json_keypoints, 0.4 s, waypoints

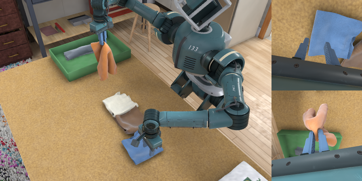R 443 -257 285, -1 0 -100, 94 35 -1, 11. L 500 281 60, -1 -4 -100, 0 -100 4, 40. Base. Camera 871 787 999, -37 -62 -69, -86 51 1
{"right": {"points": [444.1, -257.1, 404.6, 428.9, -262.7, 284.7, 457.6, -252.1, 284.5]}, "left": {"points": [501.1, 285.2, 180.1, 500.5, 250.7, 61.3, 500.5, 310.7, 59.1]}, "base": [0.0, 0.0, 0.000]}

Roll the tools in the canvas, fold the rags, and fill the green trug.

{"right": {"points": [422.2, -255.6, 404.6, 409.3, -263.9, 284.7, 432.6, -247.7, 284.4]}, "left": {"points": [500.5, 284.8, 180.6, 500.0, 250.4, 61.8, 499.9, 310.3, 59.6]}, "base": [0.1, 0.3, 0.000]}
